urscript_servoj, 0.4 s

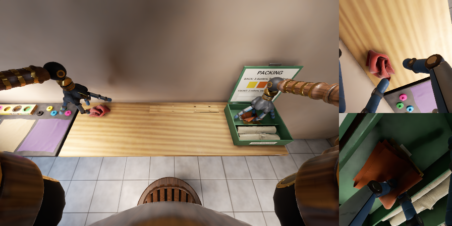R joints 62 87 -127 71 -78 66 6, 610 -620 57, -21 0 -98, -98 0 21, 1, tips 0 -9 181, 133 0 167, 0 12 183, -135 0 166. L joints 74 96 -113 103 -89 66 -133, 601 523 198, 0 0 -100, -94 -34 0, 49, tips 0 35 179, 145 0 159, 0 -34 179, -144 0 160. Torso joints 459. Base. Head 0 56. Camera 108 0 871, 56 0 -83, 0 -100 0
servoj([1.0753, 1.5226, -2.2161, 1.2338, -1.3595, 1.1518, 0.1053]) # right
rq_move(254) # right
set_thumb([0.000, -0.009, 0.181]) # right
set_index([0.133, 0.000, 0.167]) # right
set_middle([0.000, 0.012, 0.183]) # right
set_ring([-0.135, 0.000, 0.166]) # right
servoj([1.2919, 1.6769, -1.9729, 1.7914, -1.5516, 1.1485, -2.3202]) # left
rq_move(191) # left
set_thumb([0.000, 0.035, 0.179]) # left
set_index([0.145, 0.000, 0.159]) # left
set_middle([0.000, -0.034, 0.179]) # left
set_ring([-0.144, 0.000, 0.160]) # left
set_torso([0.459])
set_base([0.000, 0.000, 0.0000])
set_head([-0.0011, 0.9781])

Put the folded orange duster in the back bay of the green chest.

servoj([1.0653, 1.5173, -2.2137, 1.2172, -1.3565, 1.1554, 0.0991]) # right
rq_move(247) # right
set_thumb([0.000, -0.015, 0.178]) # right
set_index([0.147, 0.000, 0.157]) # right
set_middle([0.000, 0.014, 0.178]) # right
set_ring([-0.145, 0.000, 0.158]) # right
rq_move(190) # left
set_thumb([0.000, 0.034, 0.179]) # left
set_index([0.146, 0.000, 0.158]) # left
set_ring([-0.146, 0.000, 0.157]) # left
set_base([0.000, 0.000, 0.0001])
